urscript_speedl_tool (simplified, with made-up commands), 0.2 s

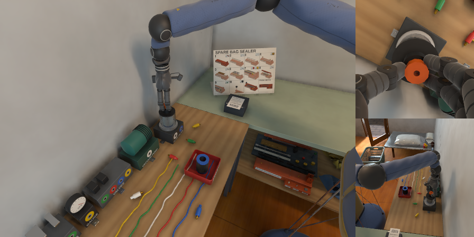R -80 525 734, 1 100 -1, -6 -1 -100, 22, tips 0 -23 176, 15 21 178, -15 22 178. Camera 725, -3 64 76, 100 5 0

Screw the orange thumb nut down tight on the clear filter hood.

speedl(in_tool([0.003, 0.000, 0.000, 0.00, -0.01, 1.82]), a=5)
rq_move(242)
set_thumb([0.000, -0.008, 0.006])
set_index([0.000, -0.008, -0.002])
set_middle([0.000, 0.000, 0.000])
